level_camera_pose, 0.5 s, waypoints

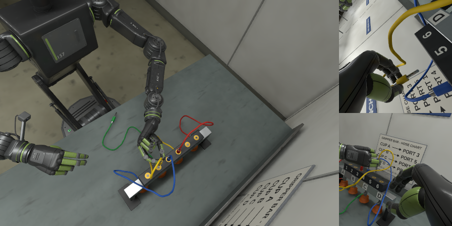R -213 682 182, 70 71 11, 68 -61 -39, 26, tips 15 26 125, 24 67 125, 7 67 125, -10 40 66, -21 39 59. L 50 667 183, 59 -2 -81, 81 4 59, 7, tips 15 -36 124, 23 -60 125, 7 -57 125, -10 -42 56, -22 -42 51. Base. Camera 919, 11 87 48, 99 -12 0
R447671296570571511568439461026t500500500i500500500m500500500r500500500l500500500 L513667296559498419581504559007t500500500i500500500m500500500r500500500l500500500 B500500500

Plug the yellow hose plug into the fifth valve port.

Rm500501500 L513673296559498419581504559000t502480492i498511496m499510496r499500501l501501501
